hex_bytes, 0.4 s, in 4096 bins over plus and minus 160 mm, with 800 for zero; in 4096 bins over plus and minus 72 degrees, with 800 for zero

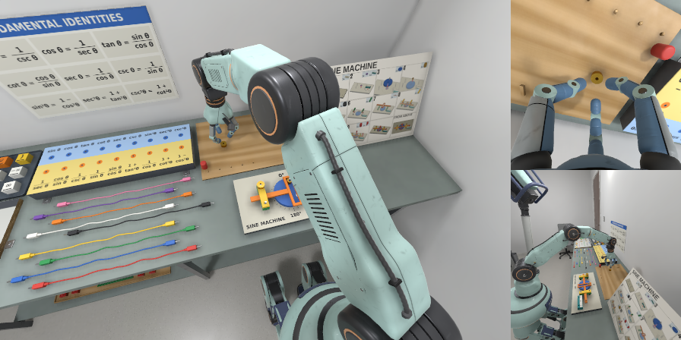R -122 566 526, 0 100 1, -100 0 -6, 34, tips 0 -25 146, 22 13 147, -22 12 146. Base. Camera 635, 0 84 55, 100 0 0

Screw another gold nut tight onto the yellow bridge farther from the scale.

7F8804821800800800C1C800800800800800800800800800800800800
